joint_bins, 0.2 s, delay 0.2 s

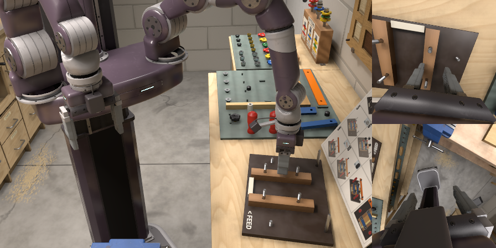R joints -11 -1 17 127 0 37 11, 322 -139 1161, 0 0 -100, 0 -100 0, 94. L joints 24 52 21 92 1 15 19, 422 350 916, 1 0 -100, -70 71 -1, 48. Torso joints 858. Base. Camera 1030 -326 1630, -73 43 -54, 53 85 -4

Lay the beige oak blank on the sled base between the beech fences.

128 128 128 128 128 128 127 255 151 125 128 128 124 130 83 211 128 128 128 128
